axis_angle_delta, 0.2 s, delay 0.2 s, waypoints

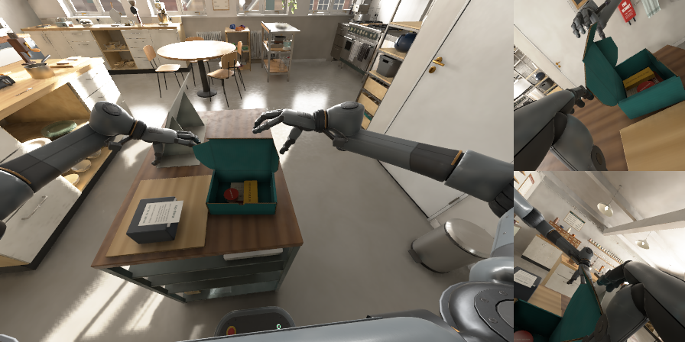R 562 -88 1095, 9 64 -76, 25 73 64, 96, tips 17 -9 123, 29 102 125, 6 103 125, -18 103 121. L 622 235 993, 2 -17 -99, -23 96 -17, 96, tips 17 37 106, 32 -130 106, 6 -131 107, -20 -130 104. Base. Camera 130 -7 1413, 69 -6 -72, -9 -100 0

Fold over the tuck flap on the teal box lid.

right position: -0.9 2.0 -1.4; rotation: 0.07 0.97 0.25 0.2; gripper: 9.5; thumb: 0.0 0.0 0.1; index: 0.0 0.1 0.0; middle: 0.0 0.0 0.0; ring: 0.0 0.0 0.0
left position: -1.0 -0.4 0.0; rotation: 0.00 0.03 -1.00 0.8; thumb: 0.0 0.0 0.0; index: 0.0 0.0 0.1; middle: 0.0 0.0 0.1; ring: 0.0 0.0 0.0
base: 0.0 0.0 0.0
